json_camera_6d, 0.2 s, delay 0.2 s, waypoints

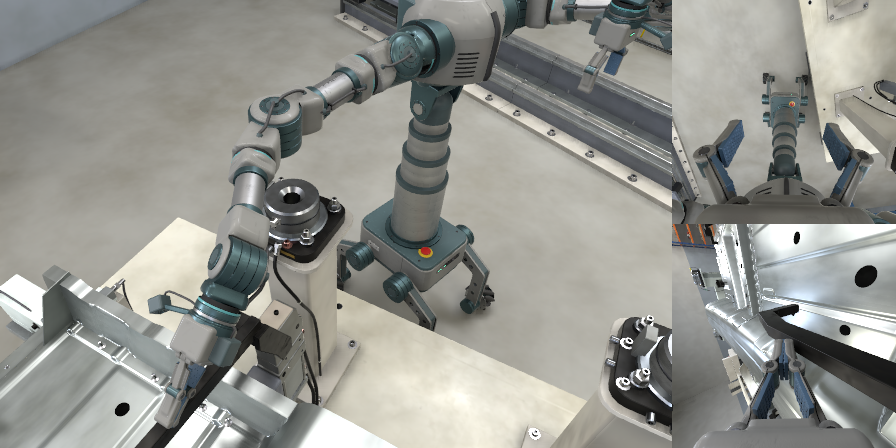R -225 256 663, -41 91 -9, 29 22 93, 0. L 538 -293 1015, 0 70 71, -74 48 -47, 96. Base. Camera 1628, 0 -70 -71
{"right": {"position": [-0.225, 0.256, 0.663], "rotation": [-0.867, -0.356, 0.349, 0.285, 0.220, 0.933], "gripper": 0.000}, "left": {"position": [0.538, -0.293, 1.015], "rotation": [0.672, 0.526, -0.522, -0.741, 0.478, -0.472], "gripper": 0.096}, "base": [0.000, 0.000, 0.000]}

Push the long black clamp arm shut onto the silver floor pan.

{"right": {"position": [-0.228, 0.293, 0.677], "rotation": [-0.871, -0.347, 0.348, 0.281, 0.230, 0.932], "gripper": 0.000}, "left": {"position": [0.539, -0.292, 1.015], "rotation": [0.672, 0.527, -0.521, -0.741, 0.482, -0.468], "gripper": 0.096}, "base": [0.000, 0.001, 0.000]}
